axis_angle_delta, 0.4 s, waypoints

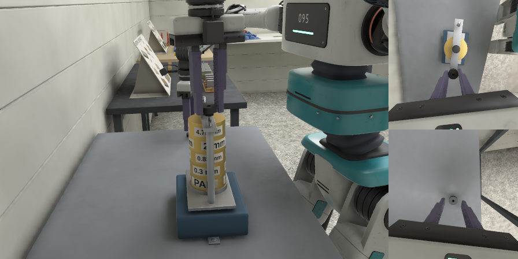R 362 -377 50, 0 0 -100, -44 -90 0, 52. L 440 188 280, -1 0 -100, -100 -8 1, 30. Base. Camera 612 837 473, -20 -92 -34, -97 23 -4

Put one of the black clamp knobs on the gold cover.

right position: 0.0 0.0 0.0
left position: -0.1 -0.1 -1.8; rotation: -0.87 -0.47 -0.15 0.1; gripper: 0.0
base: 0.0 0.0 0.0
